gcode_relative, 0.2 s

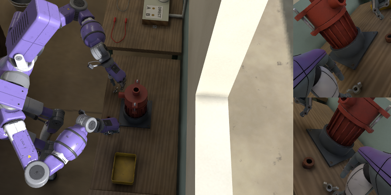R 495 -136 800, 4 2 -100, 87 49 5, 19, tips 15 23 124, 15 71 125, 6 43 74, -10 40 66. L 496 127 799, 4 -2 -100, -87 50 -5, 18, tips 15 -23 124, 15 -70 125, 6 -43 74, -10 -41 66. Base. Camera 660 -949 2404, -1 54 -84, 100 7 4

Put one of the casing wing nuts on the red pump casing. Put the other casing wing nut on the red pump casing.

T1 G91 G1 X0.5 Y-0.9 Z-3.0 A0.1 B-0.2 C1.7 S15.1
T1 M100 (thumb) -0.2 3.7 0.0
T1 M100 (index) 0.1 -3.6 0.0
T2 G91 G1 X-0.4 Y-0.2 Z-3.8 A0.0 B0.0 C0.0 S16.3
T2 M100 (thumb) 0.1 -3.1 0.2
T2 M100 (index) 0.1 1.6 0.0
